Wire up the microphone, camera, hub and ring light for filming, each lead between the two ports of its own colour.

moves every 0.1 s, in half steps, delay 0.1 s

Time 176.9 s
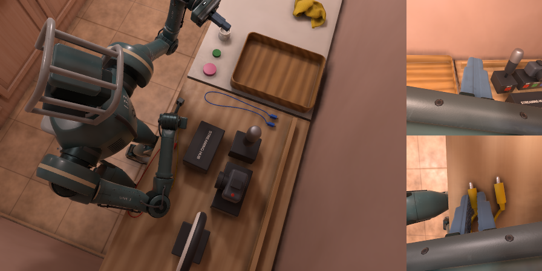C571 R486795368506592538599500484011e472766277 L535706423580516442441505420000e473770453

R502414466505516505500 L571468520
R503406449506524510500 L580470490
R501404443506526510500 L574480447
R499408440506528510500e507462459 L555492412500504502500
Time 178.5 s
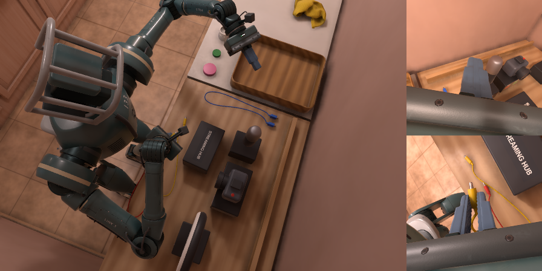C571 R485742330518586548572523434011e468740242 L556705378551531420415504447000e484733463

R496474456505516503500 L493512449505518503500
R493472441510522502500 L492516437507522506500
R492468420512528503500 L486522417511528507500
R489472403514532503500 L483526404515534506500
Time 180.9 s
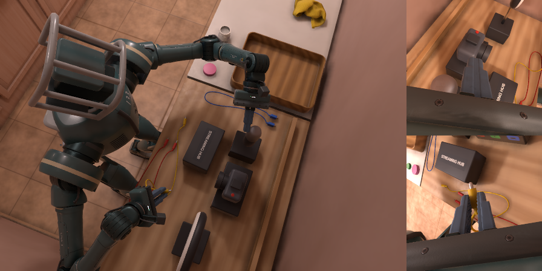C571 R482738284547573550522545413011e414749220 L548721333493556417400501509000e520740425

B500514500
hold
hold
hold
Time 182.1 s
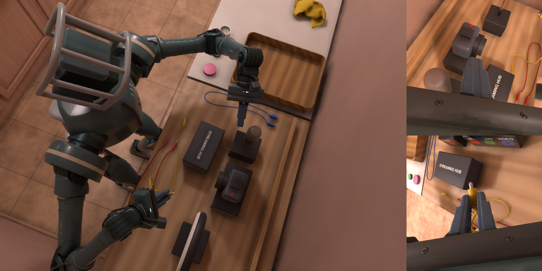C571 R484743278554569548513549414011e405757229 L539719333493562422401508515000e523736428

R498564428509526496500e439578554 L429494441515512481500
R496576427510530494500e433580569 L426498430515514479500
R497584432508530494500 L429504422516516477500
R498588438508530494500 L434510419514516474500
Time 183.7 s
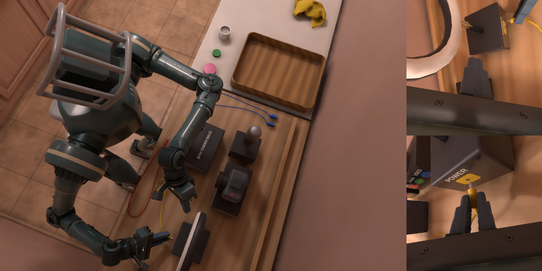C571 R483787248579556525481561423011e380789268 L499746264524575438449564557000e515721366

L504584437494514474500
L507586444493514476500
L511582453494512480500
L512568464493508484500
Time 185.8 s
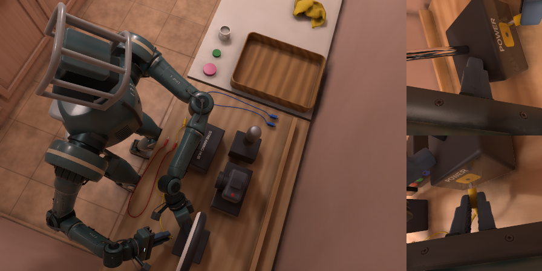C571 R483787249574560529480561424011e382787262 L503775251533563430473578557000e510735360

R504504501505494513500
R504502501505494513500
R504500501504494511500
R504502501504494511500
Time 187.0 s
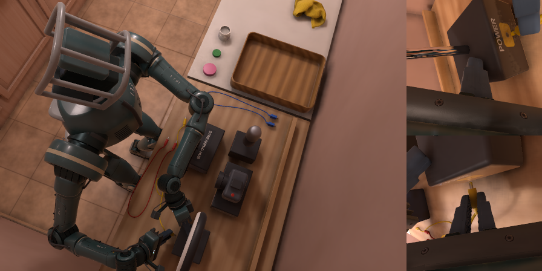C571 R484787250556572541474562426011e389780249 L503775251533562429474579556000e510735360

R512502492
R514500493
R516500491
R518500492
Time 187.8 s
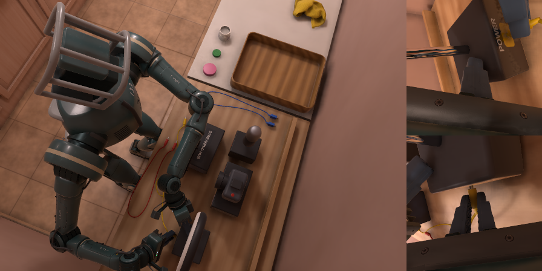C571 R486787249555573541473562426011e392779247 L503775251533562429474579556000e510735360

R520500494e514508501 L500518502
R525500491501502496500 L498518502
R529500488
R531500489 L495518503
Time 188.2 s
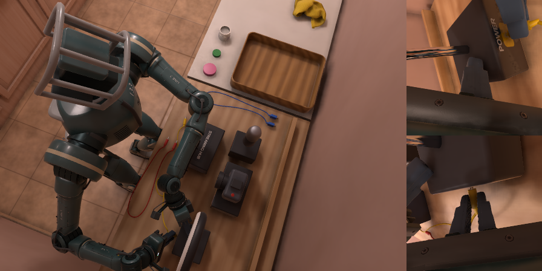C571 R488787249554573542473562426011e394779246 L503775251534562429473578556000e510735360

R527502492
R522502493
hold
hold
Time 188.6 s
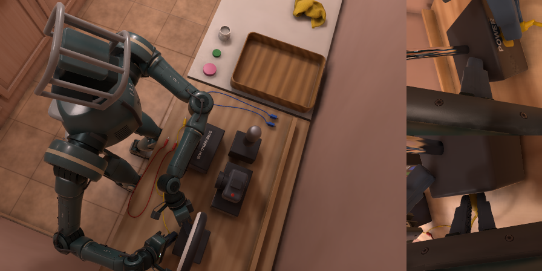C571 R489787248553573542473562426011e395779245 L503775251534562429473578556000e510735360

R518502494
R515502495
R511500498 L496518501
R506500499 L498518502
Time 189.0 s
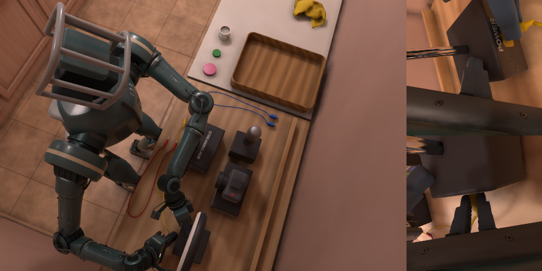C571 R489787248554573542473562426011e395779246 L503775251534562429473578556000e510735360

R502500500 L500518500
R500500502 L502518500
hold
hold
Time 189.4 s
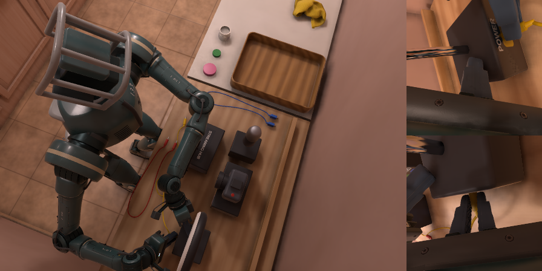C571 R489787248556572540473562426011e393780247 L503775251533563430473578557000e510735360

R498500502500500500519
hold
hold
hold
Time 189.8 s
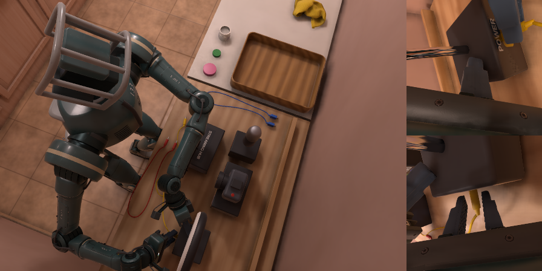C571 R488787249556572540473562426030e393780247 L503775251533563430473578557000e510735360

R498500498 L502514500
R488484489 L502490500
R474466486500498500500 L501462504505498503500
R467450509495488503500 L501430525506490508500
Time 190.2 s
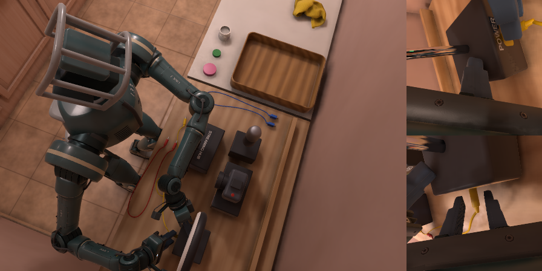C571 R486783247556572540473562426030e392778246 L503772251533564431472576558000e510733360

R468444540491476504500 L499420549509480514500
R478444561488470506500 L504424564510472519500
R484452570487468505500 L507434569509470523500
R488460571487466505500 L511444570509470525500
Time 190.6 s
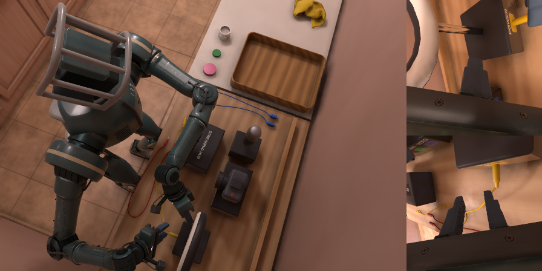C571 R480772258545578544487555417030e394771239 L503756263535573441452568556000e514724364

R492466572487464503500e538468468 L514452573509470525500e518484529
R496472571485464501500e545470471 L516458573507468524500
R498476571485464501500e545456465 L520466574505468524500
R501478568485466501500e545446463 L522474573501468525500
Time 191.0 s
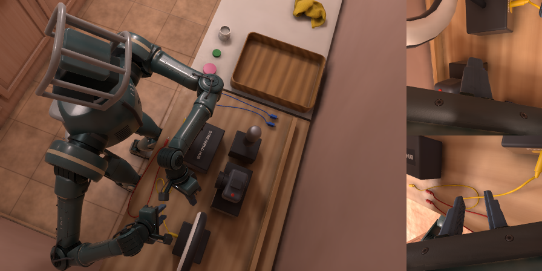C571 R479765273532583545509545411030e403763232 L506747279533581452430555545000e518721371

R501482566486466499500e562468479 L527480572501470525500
R505486567486466497500e576486491 L529488570499470524500
R507488569486466497500e581486494 L532496569497470524500
R507492567486466497500e584484501 L533504569494470525500
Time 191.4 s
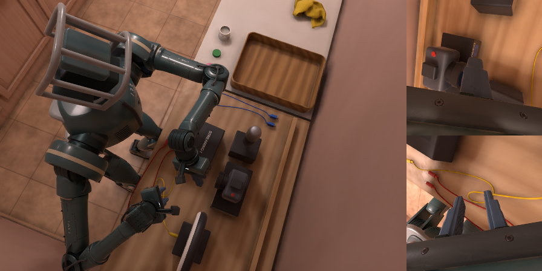C571 R480762285523587543529536411030e413759229 L511744292529585457415543529000e522722380

R509496568487466495500e583484507 L536510568494470525500
R511500568489466493500e581486512 L539518564493470523500
R509502568489466493500e580484516 L540526558491470521500
R509506568487466493500e580484520 L543534555489470520500
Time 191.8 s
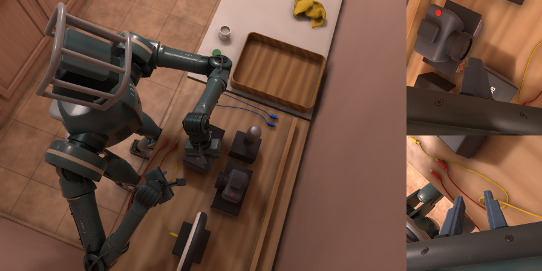C571 R482762302515591539554525420030e436754231 L520747308522588457404527504000e526730397

R511510568488466491500e573482521 L544542551487470522500
R511518568490466490500e567494530 L547552546485470519500
R509524568490466490500e565506539 L547560537484470517500
R507532567492466490500 L546568531484470517500
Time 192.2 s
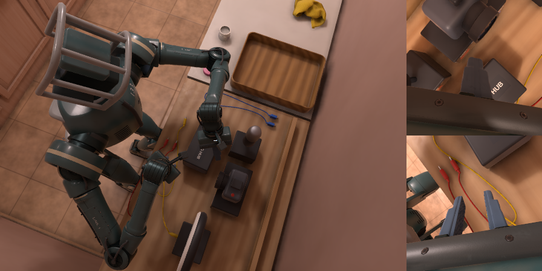C571 R484765316513593534574514434030e451752239 L530758318520586452403512480000e525740412

R504540564492466488500 L544570524484472515500
R497550557492468488500 L535560516487478511500
R491556549494470488500 L525544508490486506500
R488552534496476489500 L512522503
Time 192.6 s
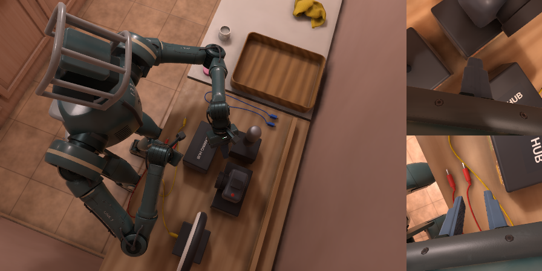C571 R483776329512594531589504454030e458758247 L537770322521582447407500464000e522749421

R489542520498482491500 L504508501498498500500
R494524507
R498508502
R500500500500500500500
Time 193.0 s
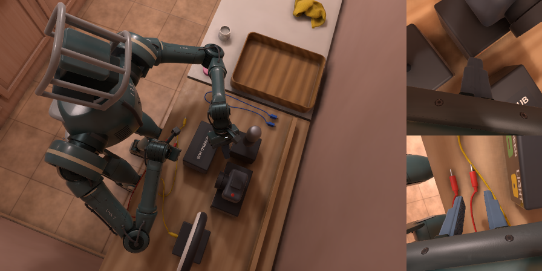C571 R482781332513594532592500461030e457761248 L538771322521582447407500463000e521750422

hold
hold
hold
L498498500
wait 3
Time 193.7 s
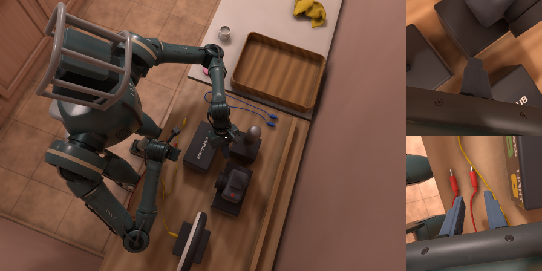C571 R482781332513594531592500461030e457761248 L538771322521582447407500463000e521750422

R507518514
R512534527500502500500
R515544532
R514544528500502500500
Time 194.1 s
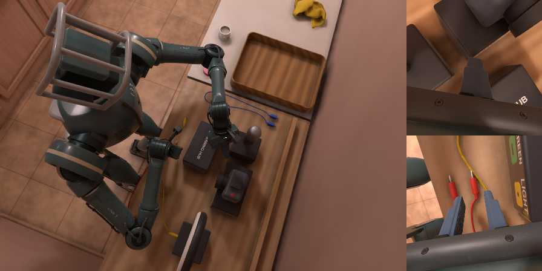C571 R484786335514594531592500460030e458763250 L538771322521582447407500463000e521750422

R509540516
R503534507
R502528500
R500522500
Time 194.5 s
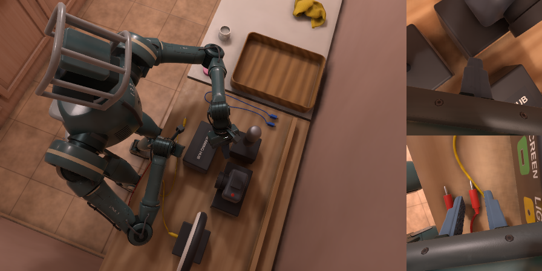C571 R485794338514594531592500460030e458767253 L538771322521582447407500463000e521750422

R500512500
R500512500 L500502498
hold
hold
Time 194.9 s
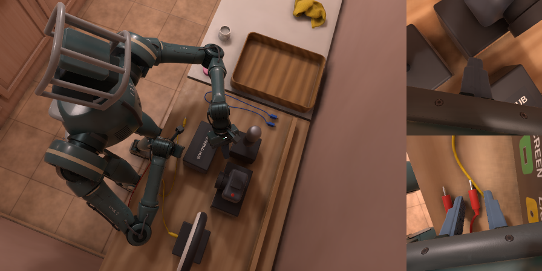C571 R485795338515594531592499460029e457767253 L537771321521582447407500463000e521750422

R500506500502500502471 L500524502
R500502500 L497548503
L497562503
R496504501499500504500 L497560503
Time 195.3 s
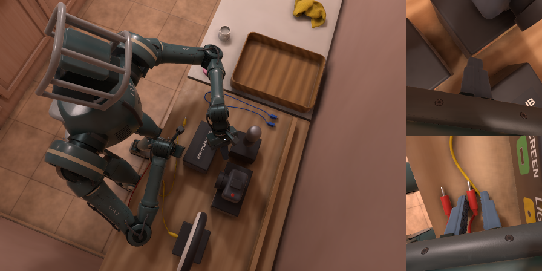C571 R486795338515594531591499460012e457767253 L537779322521582447407500463000e520754423

L492544506
L486524507
L484508507
R496500501 L484502507
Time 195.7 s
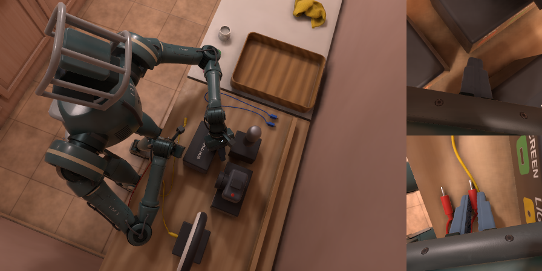C571 R486795338515594531591499459011e457767253 L535785323522582447407501463000e518757425

R496482501 L480502508
R496458501 L475502511
R498432500 L468502513
R497416497 L459504517
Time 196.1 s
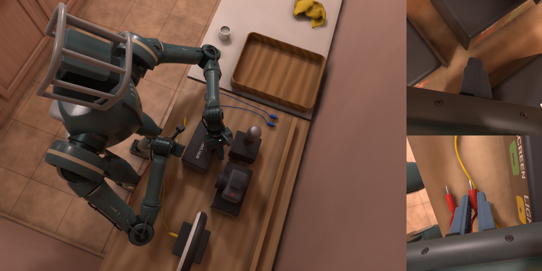C571 R485787338514594531591500459011e461764254 L533785324522582446407501463000e517757427

R495412497 L455506518
R495418497e538434496 L450506519
R496432499e530436493 L464502512
R498452498 L471508510
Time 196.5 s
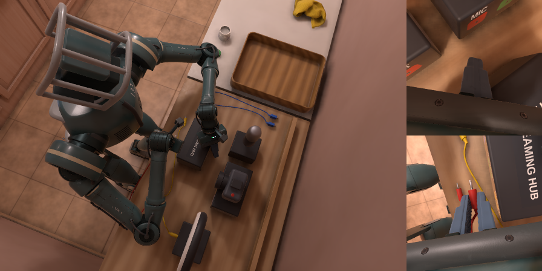C571 R485770337514594531591500459011e468752254 L527785327522582447407500463000e516758429

R498476500
R498492500
hold
hold
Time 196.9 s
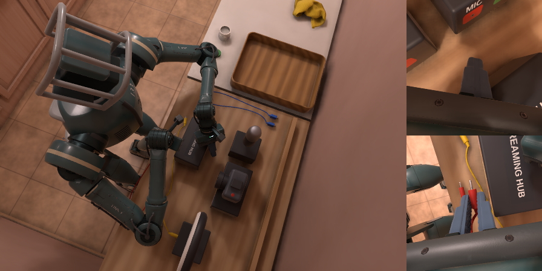C571 R484767337513594531591500459011e469750254 L526785327522582447407500463000e516758430

R502486502502508500500 L503482497
R505472505506518501500e509474498 L516456491
R514462509510526502500e511458496 L535422490
R524460512512532503500e511462496 L543408489
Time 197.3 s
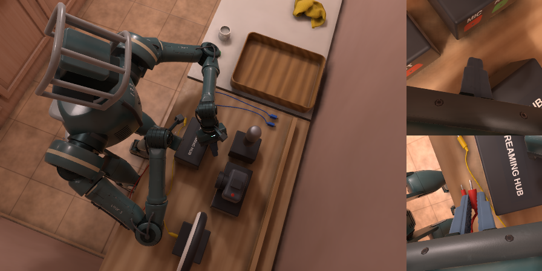C571 R485763338516593533588502452011e470747254 L528779326521582447407500463000e517756428

R532464513512534501500 L547400492
R538470515513534499500 L546400494
R542478516515536499500 L546398496
R544484514515536499500 L548400499
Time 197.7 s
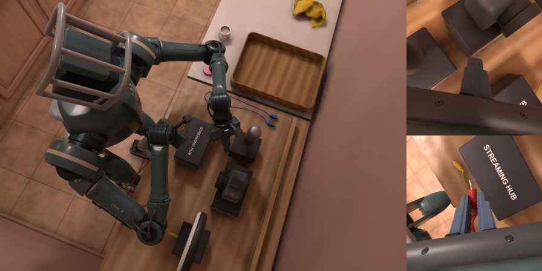C571 R493755341525590537570509430011e473741255 L539755325521582447407500463000e524743422

R546490513513536497500 L549400501
R546496513512536494500 L551402501
R547500511512536494500 L554404504502502500500
R547502509513536495500 L555406509506504501500
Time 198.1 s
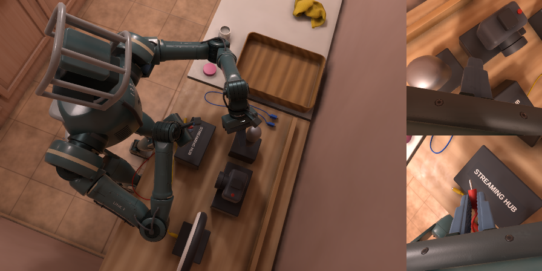C571 R503754344537585536550515414011e475742258 L550734325521582447407500464000e526730416

R547504509513534495500 L557410511513510505500
R545508508512534494500 L560414516519516506500
R542510505510532492500 L562426518519520504500
R538510505508530492500 L561438520516520504500
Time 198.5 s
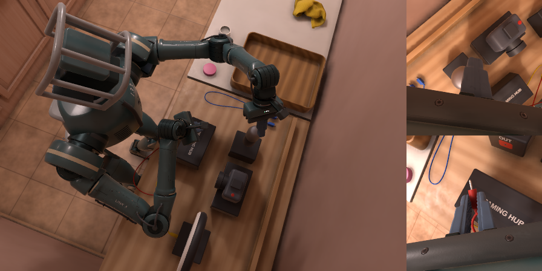C571 R513755346550580533528521406011e476744261 L562716329512589455403500474000e526713405

R536512504508530494500 L563466522514518503500
R538514503508530494500 L566502525512520501500
R538516503508530492500 L566536525511522498500
R542520503507532489500 L550570515506522499500
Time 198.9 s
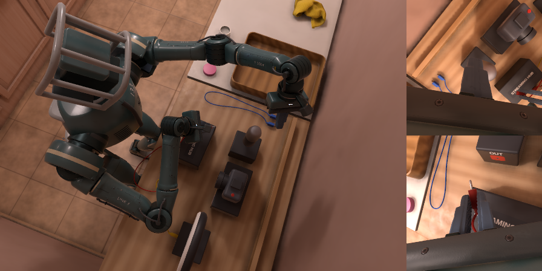C571 R521758346560576525508525404011e477747265 L575714334503593462401500490000e522702393

R545524502507534489500 L532598505502524498500
R545528500507534489500 L517612498494526499500
R539528499506530491500 L506610493485526501500
R531524499504524493500 L499608487479524503500
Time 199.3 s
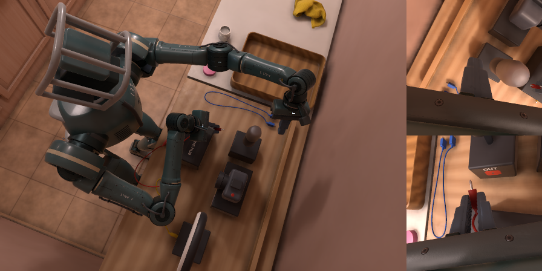C571 R530764346570570513487530406011e478751270 L579736334496591459400500509000e526716397

R521518499501516494500e506498510 L495606485474522504500
R511510498501508496500e504492501 L492598482470520505500
L490588481468520507500
L488578481467518509500
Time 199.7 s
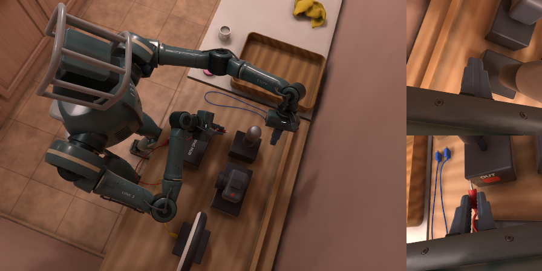C571 R533766346573568508480532407011e479750271 L578757330486580442403500524000e527733403

L489572483471514510500
L491558488476510507500
L492540490482508506500
L495528493487504505500
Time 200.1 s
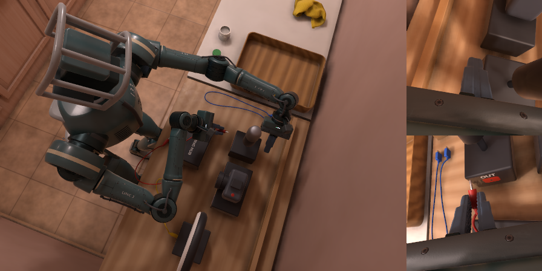C571 R533766346573568508481532407011e479750271 L576769327477569431405500532000e525741403

L495520493491504504500
L497512497496502501500
hold
hold
